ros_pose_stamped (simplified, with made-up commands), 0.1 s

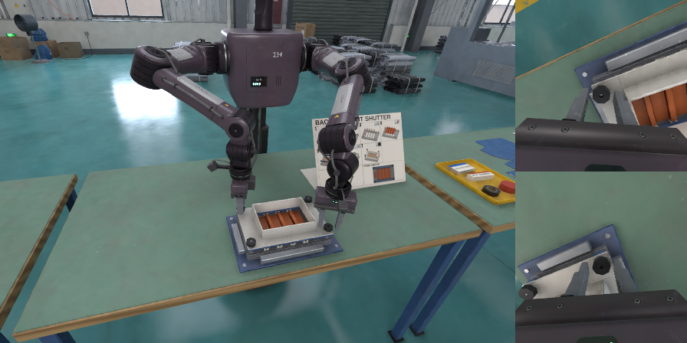R 470 -175 883, 0 0 -100, -95 31 0, 38. L 616 69 884, 0 0 -100, -46 -89 0, 38. Base. Camera 1129 -311 1449, -81 23 -54, 26 97 3
right_pose: {position: {x: 0.4705, y: -0.1748, z: 0.8833}, orientation: {x: -0.586, y: 0.810, z: 0.000, w: 0.001}}
right_gripper: {position: 0.0379}
left_pose: {position: {x: 0.6161, y: 0.0688, z: 0.8841}, orientation: {x: -0.971, y: 0.237, z: 0.002, w: 0.001}}
left_gripper: {position: 0.0379}
base: {forward: 0.0000, left: 0.0000, turn_left: 0.000}

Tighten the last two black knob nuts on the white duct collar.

right_pose: {position: {x: 0.4704, y: -0.1751, z: 0.8764}, orientation: {x: -0.625, y: 0.781, z: 0.001, w: 0.001}}
left_pose: {position: {x: 0.6158, y: 0.0684, z: 0.8771}, orientation: {x: -0.982, y: 0.191, z: 0.002, w: 0.001}}
